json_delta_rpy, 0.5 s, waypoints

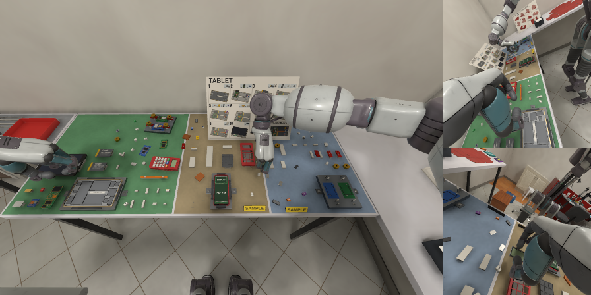R 494 -167 59, 1 -1 -100, -100 7 -1, 11, tips 24 35 133, 27 78 136, 9 56 79. L 357 476 225, 0 0 -100, -34 94 0, 8, tips 24 -38 133, 26 -79 135, 9 -54 93. Base. Head 0 53. Camera 122 0 666, 61 0 -80, 0 -100 0

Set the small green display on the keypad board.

{"right": {"position": {"x": -45.1, "y": 134.2, "z": -1.5}, "rotation": {"roll": 0.5, "pitch": 0.2, "yaw": -0.1}, "grip": 0.00, "thumb": {"thumb_x": 0.1, "thumb_y": 3.5, "thumb_z": -1.7}, "index": {"index_x": 0.2, "index_y": -3.7, "index_z": -2.0}, "middle": {"middle_x": 0.0, "middle_y": 0.0, "middle_z": -0.1}}, "left": {"position": {"x": 0.3, "y": 0.3, "z": -0.1}, "rotation": {"roll": -0.1, "pitch": 0.0, "yaw": 0.0}, "thumb": {"thumb_x": -0.1, "thumb_y": -0.1, "thumb_z": 0.0}, "index": {"index_x": -0.1, "index_y": -0.1, "index_z": -0.1}, "middle": {"middle_x": 0.0, "middle_y": 0.0, "middle_z": 0.1}}}
